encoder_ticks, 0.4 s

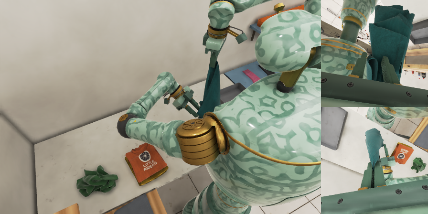R joints 140 11 -106 103 -71 93 -169, 309 4 1414, 0 0 -100, -65 76 1, 3. L joints 58 32 -73 95 145 -103 -54, 312 50 1144, -60 -47 -64, 61 -79 1, 34. Torso joints 550. Base. Camera -216 424 1914, 62 -22 -75, -40 -91 -6
3636,2176,843,3218,1238,3110,127,3,2713,2409,1215,3127,3693,879,1439,34,550,0,0,2048

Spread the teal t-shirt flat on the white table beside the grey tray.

3636,2176,843,3217,1238,3110,126,0,2712,2407,1214,3127,3692,880,1439,0,550,0,0,2048
